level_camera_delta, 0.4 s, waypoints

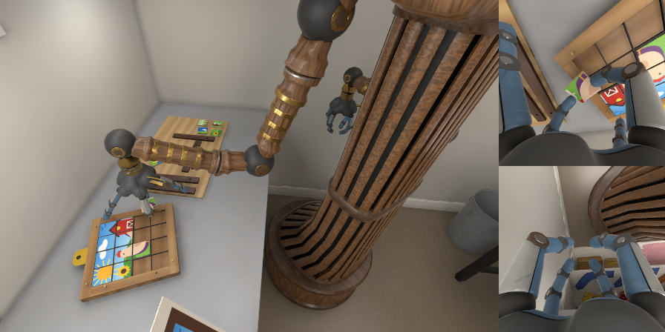R 477 762 1077, 0 100 0, -83 0 -55, 50, tips 0 -35 178, 35 0 179, 0 35 179, -35 0 179. L -349 723 536, 0 100 1, 45 1 -89, 45, tips 0 34 164, 136 0 166, 0 -30 163, -136 0 166. Base. Camera 785, 1 70 71, 100 -2 0

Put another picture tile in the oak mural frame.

R500500500500500500499t500500500i500500500m500500500r500500500 L496516410499518500497t500498500i500500500m500502498r501500500 B500500500
